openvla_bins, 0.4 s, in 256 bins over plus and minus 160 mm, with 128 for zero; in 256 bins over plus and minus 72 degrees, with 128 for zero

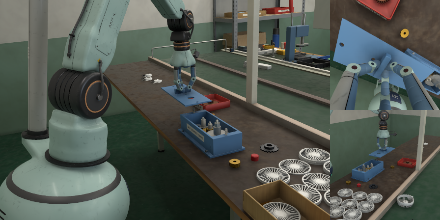R 71 -80 1230, 7 94 34, 34 30 -89, 6, tips 0 -20 146, 5 3 146, -5 3 145. Camera 466, -7 -94 -33

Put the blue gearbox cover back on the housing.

147 143 76 127 127 127 46 128 128 128 128 128 128 128 128 128
